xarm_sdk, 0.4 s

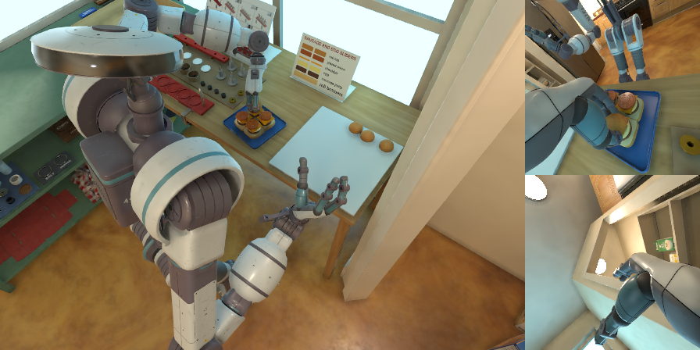R 326 -288 1249, 48 34 81, -7 -91 42, 119, tips 21 -14 152, 30 130 154, 6 130 154. L 548 295 924, -1 -1 -100, 68 73 -1, 39, tips 21 -27 154, 34 -86 154, 9 -87 154. Base. Camera -79 -601 1998, 32 45 -83, 77 -64 -5
right.set_servo_cartesian([325.6, -287.5, 1249.3, 27.3, -24.2, 163.8])
right.set_gripper_position(850)
right.move_thumb(21.4, -13.6, 151.9)
right.move_index(29.9, 129.7, 153.6)
right.move_middle(5.8, 130.3, 154.5)
left.set_servo_cartesian([548.1, 294.9, 924.3, -179.5, 0.0, 137.2])
left.set_gripper_position(280)
left.move_thumb(21.4, -27.2, 153.6)
left.move_index(33.9, -86.2, 154.2)
left.move_middle(9.2, -87.4, 154.5)
base.move(0.0, 0.0, 0.0)

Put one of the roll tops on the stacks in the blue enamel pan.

right.set_servo_cartesian([325.6, -287.6, 1249.3, 27.3, -24.2, 163.8])
right.move_thumb(21.2, -13.5, 151.9)
right.move_index(30.0, 129.5, 153.6)
right.move_middle(5.7, 130.2, 154.5)
left.set_servo_cartesian([548.0, 294.7, 924.4, -179.5, 0.0, 137.2])
left.set_gripper_position(439)
left.move_thumb(21.4, -15.8, 153.7)
left.move_index(33.9, -100.3, 154.9)
left.move_middle(9.2, -100.4, 154.5)
base.move(-0.2, 0.0, 0.0)
